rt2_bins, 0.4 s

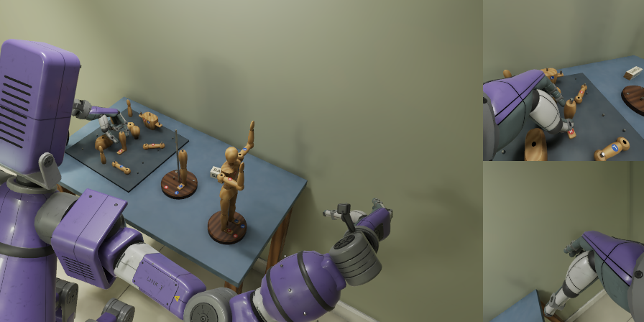R 311 -695 359, 67 47 -57, 57 -82 0, 96, tips 15 -12 123, 21 106 124, 4 106 125, -13 107 122. L 586 81 65, -20 -55 -81, -94 34 0, 16, tips 15 -25 124, 16 -69 126, 6 -44 74, -10 -40 66. Base. Camera -340 -616 1094, 68 19 -71, 33 -94 6

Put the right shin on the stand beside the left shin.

0 128 128 128 128 128 128 0 128 128 128 128 128 128 128 128 128 128 128 128 126 124 126 128 128 128 239 128 125 128 128 132 128 128 128 128 128 128 128 128 128 128
